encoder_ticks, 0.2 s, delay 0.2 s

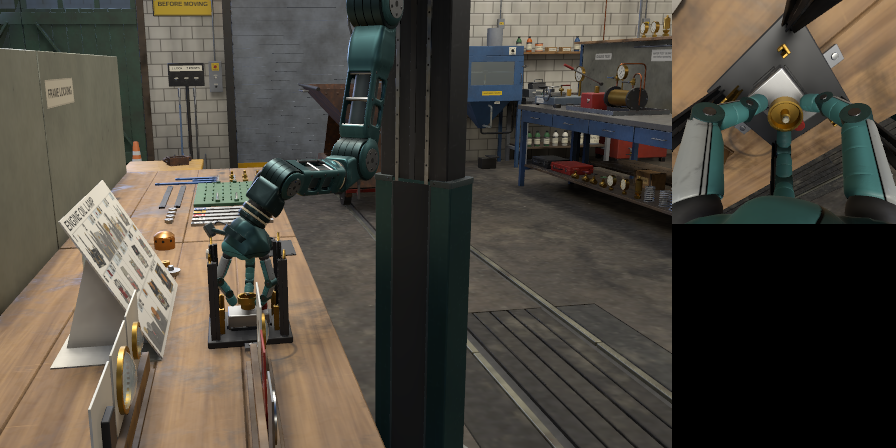R joints -8 9 88 -23 -63 -152, 487 1 73, -3 -10 -99, -95 31 0, 41, tips 0 -29 152, 25 15 152, -25 14 153. Torso joints 826. Base. Camera 1306 969 517, -73 -65 -23, -66 75 -1
1961,2147,3045,1783,1333,316,41,0,-29,152,25,15,152,-25,14,153,826,0,0,2048

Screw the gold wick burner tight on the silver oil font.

1930,2204,2965,1640,1193,625,21,0,-22,150,15,9,149,-15,9,149,826,0,0,2048
